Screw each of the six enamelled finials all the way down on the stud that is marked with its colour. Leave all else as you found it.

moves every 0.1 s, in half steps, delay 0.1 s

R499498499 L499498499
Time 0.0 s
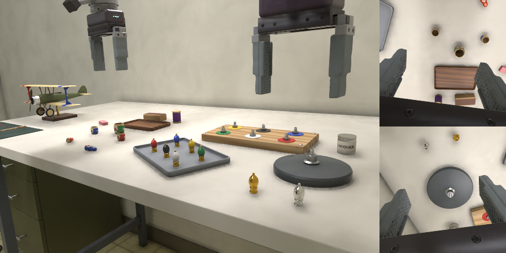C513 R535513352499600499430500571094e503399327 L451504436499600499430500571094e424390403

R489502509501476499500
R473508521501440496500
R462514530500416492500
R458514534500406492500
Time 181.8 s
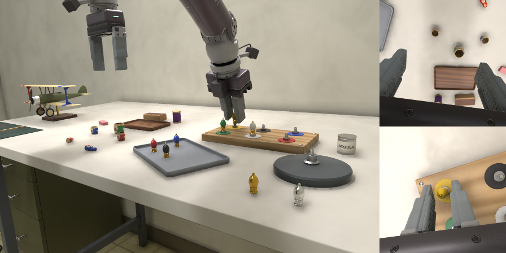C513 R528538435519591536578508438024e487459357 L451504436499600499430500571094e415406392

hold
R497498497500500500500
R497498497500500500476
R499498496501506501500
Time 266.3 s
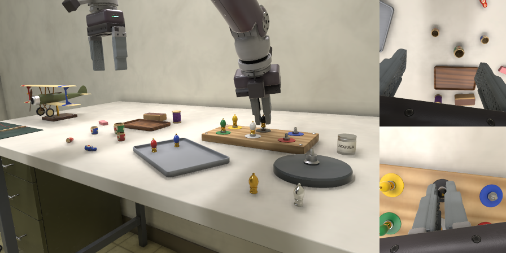C513 R543538424521593531593491464012e494459352 L451504436499600499430500571094e415406392

R500498497480410469500
R499496499476392462500
R499496496476388462500
R497498497476388462500
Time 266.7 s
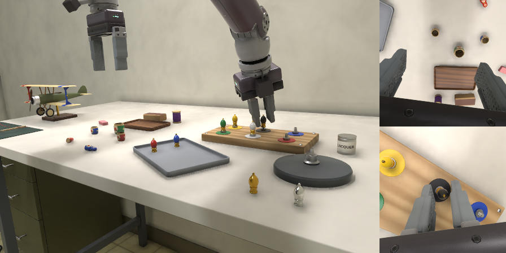C513 R543538424521593531594472519024e494459352 L451504436499600499430500571094e415406392

R500498497476390462500
R500498497474390461500
R499496496474388461500
R497498497474388461500
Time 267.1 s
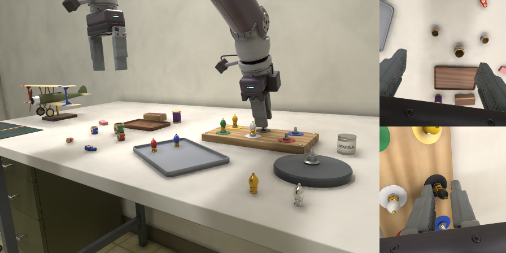C513 R543538424521593531528464589024e494459352 L451504436499600499430500571094e415406392

R499498499474390461500
R499498499474390463500
R499496496474390463500
R499498496474390461500
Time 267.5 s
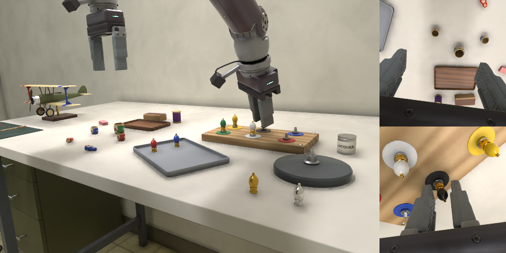C513 R543538424521593531453482586024e494460352 L451504436499600499430500571094e415406392

R499498496474388461500
R497498497474388461500
R500498497476390462500
R500498497476390462500
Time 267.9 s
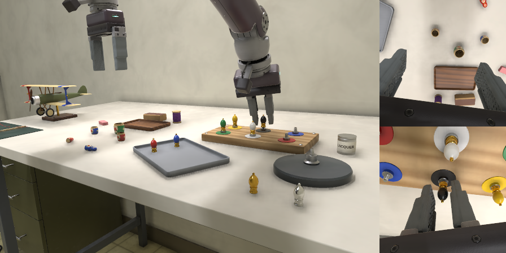C513 R543538424521593531404515523024e494459352 L451504436499600499430500571094e415406392

R500498497474390461500
R497496497474390461500
R497496497474388461500
R499498499474388461500
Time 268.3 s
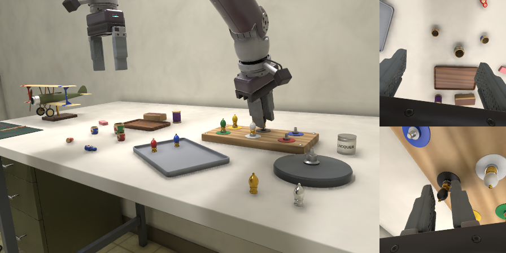C513 R543538424521593531435537434024e494459352 L451504436499600499430500571094e415406392

R500500497476390462500
R500498497476390462500
R500496497474388461500
R497496497474388461500
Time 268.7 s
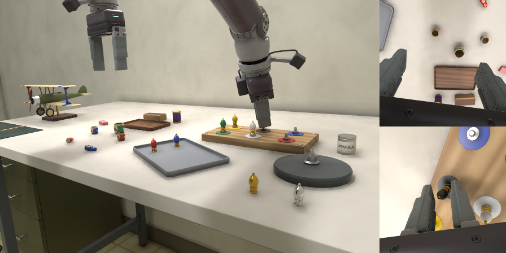C513 R543538424521593531505531405024e495459352 L451504436499600499430500571094e415406392

R497498497477398463500
R499498499486436477500
R500498497496476493500
hold
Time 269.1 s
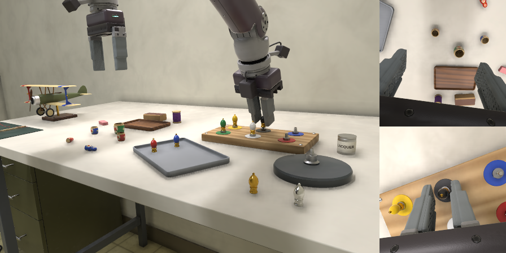C513 R543538424521593531570508429024e494459352 L451504436499600499430500571094e415406392

hold
R497498497501506501476
R497498497503516506500
R497498497511552517500
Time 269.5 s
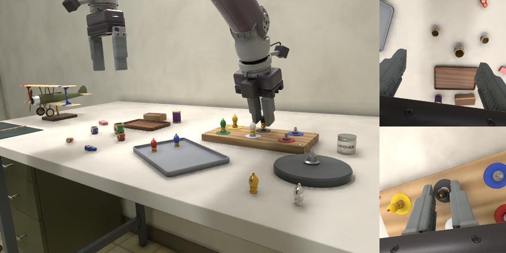C513 R543538424521593531570508429013e494459352 L451504436499600499430500571094e415406392

R497498497520590531500
R497498497524608538500
R497498497526612539500
R499498499528612539500
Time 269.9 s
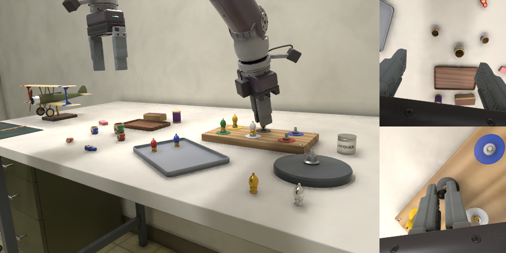C513 R543538424522593530519526405013e494459352 L451504436499600499430500571094e415406392

R499498499530610538500
R499500499530610538500
R499500499527612538500
R499500499526612539500
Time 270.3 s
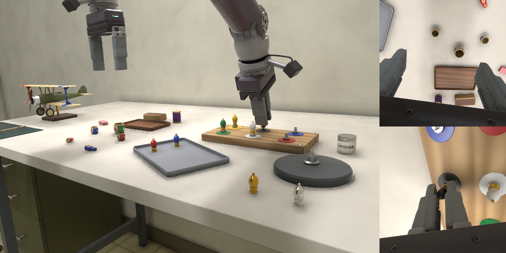C513 R543538424521593531429536440013e494459352 L451504436499600499430500571094e415406392

R499502499527610538500
R499502499527610538500
R499502499526610539500
R499500499526612539500
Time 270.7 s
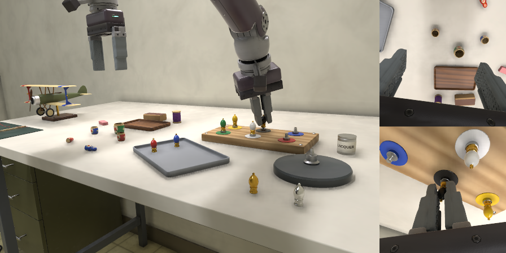C513 R543538424521593531403515520012e494459352 L451504436499600499430500571094e415406392

R499500499526612539500
R499498499526610539500
R499498499527610538500
R499498499527612538500
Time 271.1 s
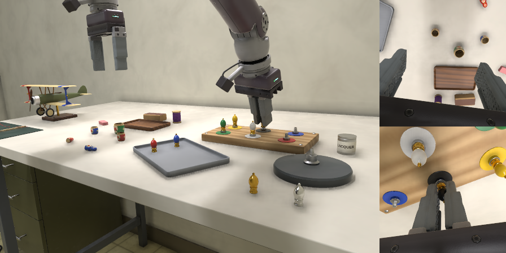C513 R543538424521593530442487580012e494460352 L451504436499600499430500571094e415406392

R500498497528612539500
R500498497528610539500
R500500497527610538500
R500500497527612538500
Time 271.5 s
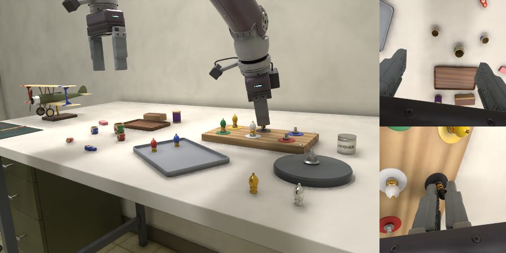C513 R543538424521593530536464586013e494460352 L451504436499600499430500571094e415406392

R500500497528612537500
R500502497528612537500
R500502497527612538500
R500502497526610539500
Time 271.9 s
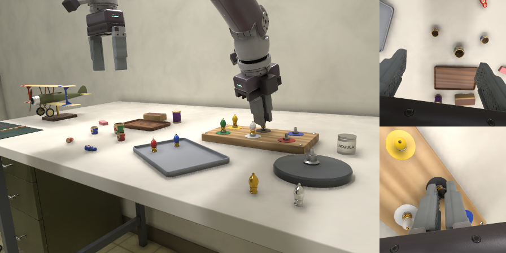C513 R543538424521593531590469532013e494459352 L451504436499600499430500571094e415406392

R500502497521602535500
R499500499514560520500
R499500499503508503512
R499500499489452483500
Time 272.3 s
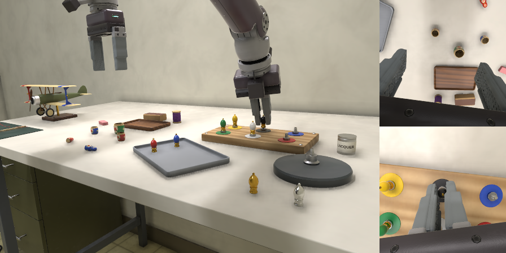C513 R543538424521593531593491464012e494459352 L451504436499600499430500571094e415406392

R499498499480410469500
R499496499476392462500
R499496496476390462500
R499496496476390462500
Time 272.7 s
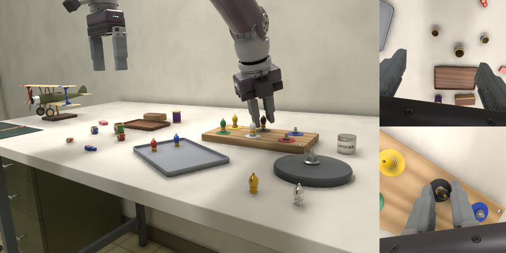C513 R543538424521593531594472519024e494459352 L451504436499600499430500571094e415406392

R500496497476388462500
R499498499474388461500
R499498499474390461500
R499498496474390461500
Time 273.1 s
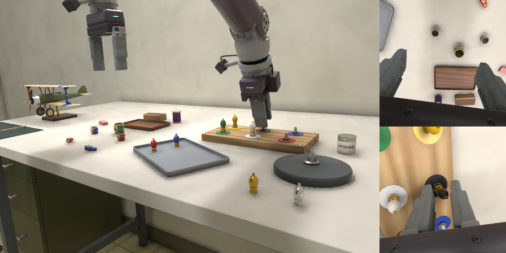C513 R543538424521593531538463585024e494459352 L451504436499600499430500571094e415406392

R499498496474390463500
R499498496474390463500
R500498497474388461500
R499498499474388461500
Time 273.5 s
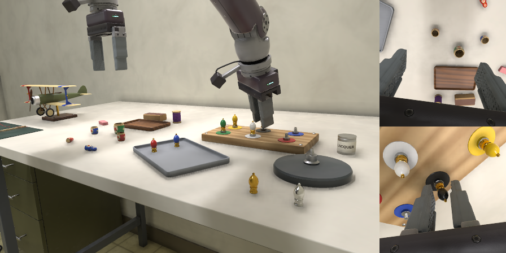C513 R543538424521593531454481587024e495459352 L451504436499600499430500571094e415406392

R497498497474390461500
R499498496476390462500
R499498496476390462500
R500496497474390461500
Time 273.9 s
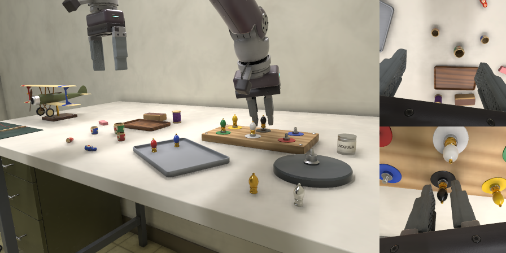C513 R543538424521593531404514523024e494459352 L451504436499600499430500571094e415406392

R499496499474388461500
R499498499474388461500
R500498497476390462500
R499498496476390462500
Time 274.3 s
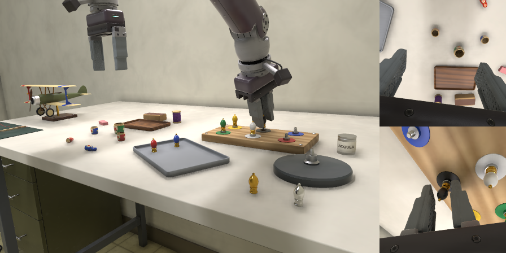C513 R543538424521593531427536442024e494459352 L451504436499600499430500571094e415406392

R499498496474390461500
R499498499474390461500
R499496499476390462500
R499498499476390462500
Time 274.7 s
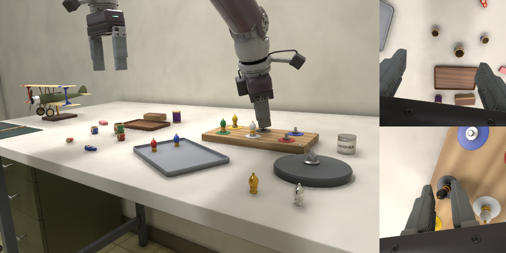C513 R543538424521593531515528405024e494459352 L451504436499600499430500571094e415406392

R499498496477396463500
R499498496486434477500
R500498497494476492500
R499498499
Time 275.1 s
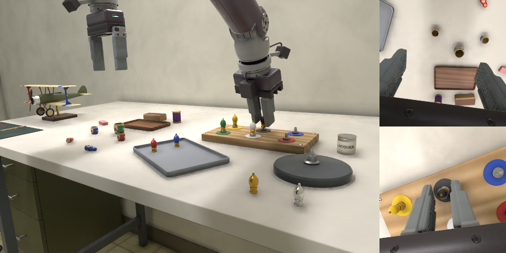C513 R543538424521593531570508429024e494459352 L451504436499600499430500571094e415406392

hold
hold
hold
R499498496501506501476
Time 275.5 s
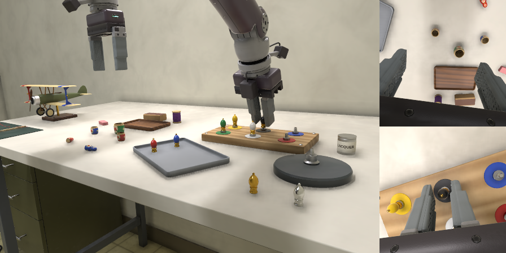C513 R543538424521593531571507430024e494460352 L451504436499600499430500571094e415406392

R499498496506516506500
R500498497513552518500
R500496497520590531500
R500496497524608538500
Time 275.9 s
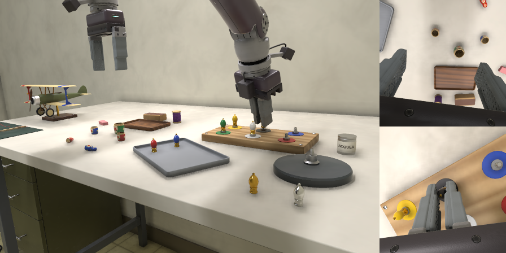C513 R543538424521593531539521410013e494459352 L451504436499600499430500571094e415406392

R500498497527612538500
R499498499528612539500
R499498499528610539500
R499500499527610538500
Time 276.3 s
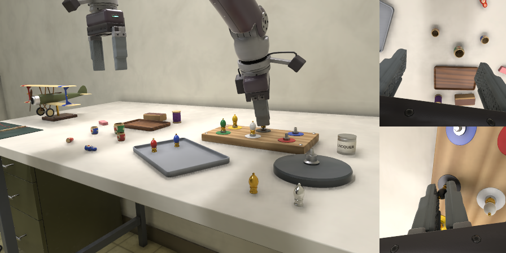C513 R543538424521593530454536419013e494460352 L451504436499600499430500571094e415406392

R499500499527612538500
R499500499527612538500
R499500499527612538500
R499502499526610537500
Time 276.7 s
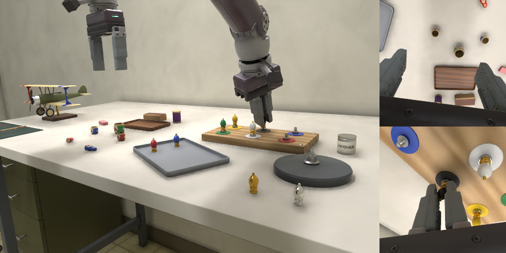C513 R543538424521593531406528479012e495459352 L451504436499600499430500571094e415406392

R499500499526610537500
R499500499526610539500
R499500499526612539500
R499498499526612539500
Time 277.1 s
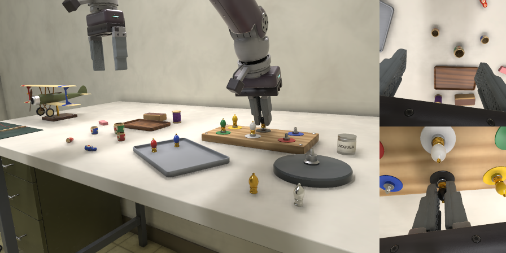C513 R543538424521593530427495568012e494460352 L451504436499600499430500571094e415406392

R499498499527610538500
R500498497527610538500
R500498497528612539500
R500498497528612539500
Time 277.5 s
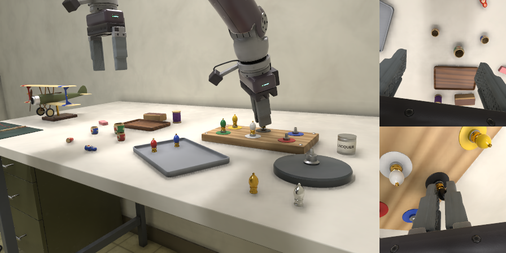C513 R543538424521593530493471596013e494460352 L451504436499600499430500571094e415406392

R500500497528612539500
R500500497527612538500
R500500497527612538500
R500500497527610535500
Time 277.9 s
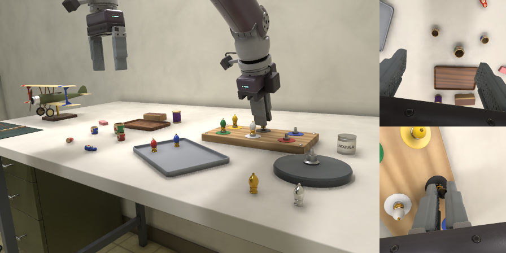C513 R543538424520593530573465559013e495460352 L451504436499600499430500571094e415406392

R500502497526610537500
R500502497526612537500
R500502497524604535500
R499500499514560520500
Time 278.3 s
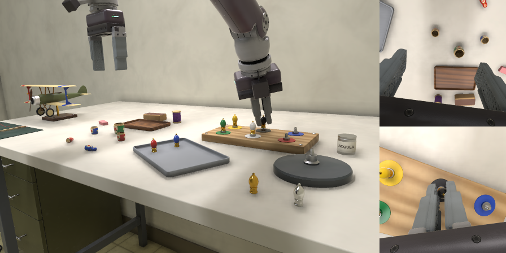C513 R543538424521593531597485479012e495459352 L451504436499600499430500571094e415406392

R499500499501508504512
R499500499490452484500
R500500497480410469500
R500496497476392462500
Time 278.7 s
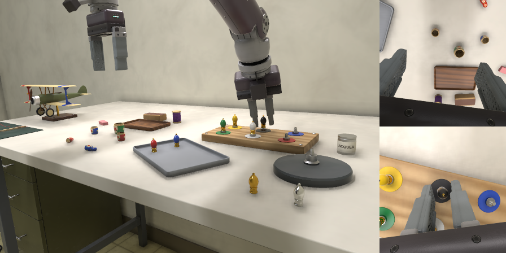C513 R543539424521593531598479497024e494460352 L451504436499600499430500571094e415406392

R499494499474388461500
R497496497476388462500
R497498497476388462500
R500498497474388461500
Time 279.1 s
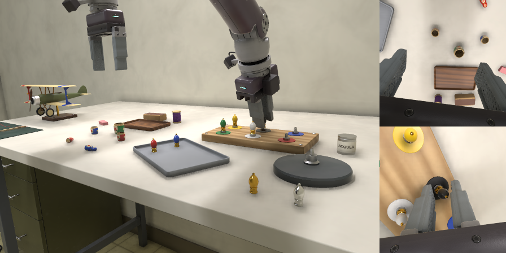C513 R543539424521593531566463565024e494459352 L451504436499600499430500571094e415406392

R500498497474390461500
R497498497474390463500
R497496497474390463500
R500496497474390461500
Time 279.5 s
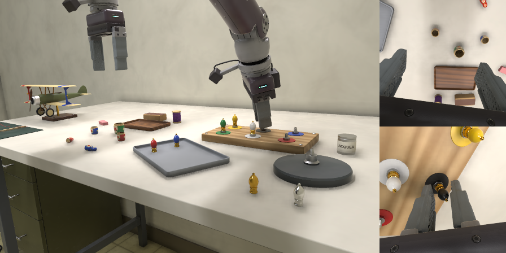C513 R543538424521593531474475593024e495460352 L451504436499600499430500571094e415406392

R499498496474388461500
R497498497474388461500
R500498497476390462500
R500498497476390462500
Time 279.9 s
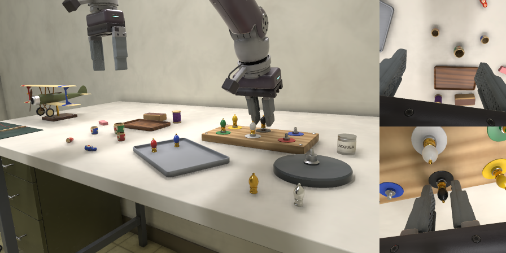C513 R543538424521593531415502552024e494459352 L451504436499600499430500571094e415406392

R499498496474390461500
R497498497474390461500
R499496499474388461500
R500498497474388461500
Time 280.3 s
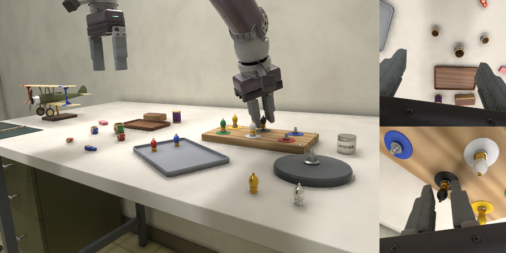C513 R543538424521593531409530471024e494459352 L451504436499600499430500571094e415406392

R500498497474390461500
R499498496474390461500
R497496497476390462500
R499498499474390463500
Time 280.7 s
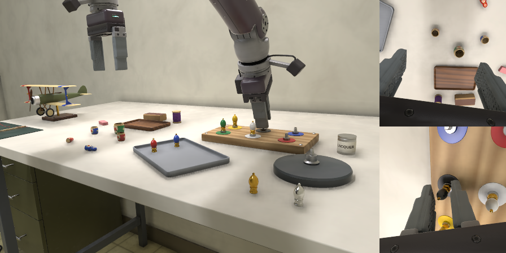C513 R543538424521593531472536411024e494459352 L451504436499600499430500571094e415406392

R500498497474388461500
R500498497474388461500
R499498496477396463500
R499498499486436477500
